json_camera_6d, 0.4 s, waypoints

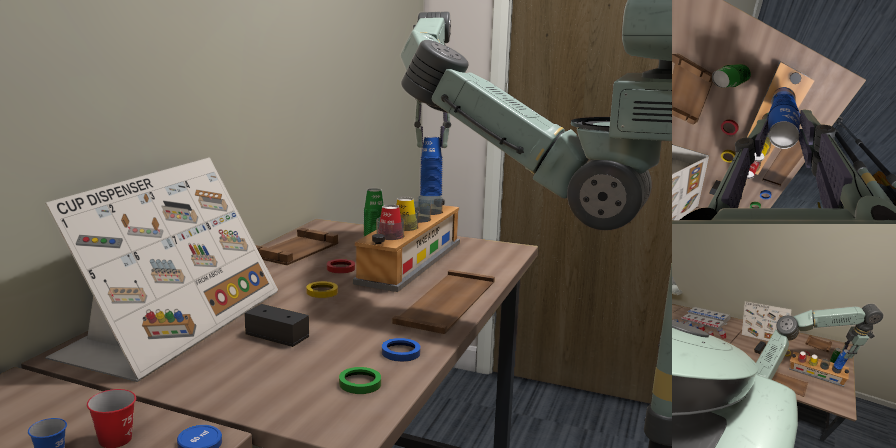R 217 -191 1639, 0 99 16, 100 0 -4, 40. Base. Camera 507, -1 -96 -26
{"arm": {"position": [0.217, -0.191, 1.639], "rotation": [0.036, -0.162, 0.986, 0.999, 0.004, -0.035], "gripper": 0.040}, "base": [0.000, 0.000, 0.000]}

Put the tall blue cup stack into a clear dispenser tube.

{"arm": {"position": [0.216, -0.185, 1.643], "rotation": [0.041, -0.166, 0.985, 0.999, 0.006, -0.040], "gripper": 0.039}, "base": [0.000, 0.000, 0.000]}
